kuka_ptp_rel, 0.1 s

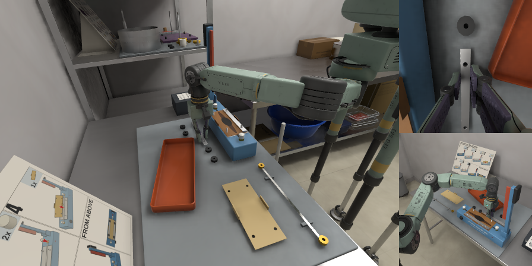R joints -50 105 90 96 75 89 -151, 752 11 833, 0 0 -100, 96 27 0, 15. Torso joints 562. Base. Camera 749 674 1281, 2 -84 -55, -100 2 -6

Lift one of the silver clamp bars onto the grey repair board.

PTP_REL {A1 0.16, A2 -0.07, A3 0.12, A4 -0.13, A5 0.10, A6 0.04, A7 0.48}
GRIP(28.3)
